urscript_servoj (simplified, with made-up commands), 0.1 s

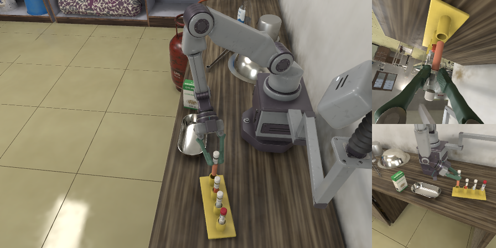R joints -20 54 136 -81 -57 -12, 217 268 937, -25 79 -57, -95 -30 0, 15. Camera 242 753 1615, 9 -68 -73, -99 -11 -2
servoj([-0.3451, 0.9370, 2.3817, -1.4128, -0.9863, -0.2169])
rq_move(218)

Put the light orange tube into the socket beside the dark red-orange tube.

servoj([-0.3453, 0.9489, 2.3772, -1.4078, -0.9870, -0.2250])
rq_move(231)
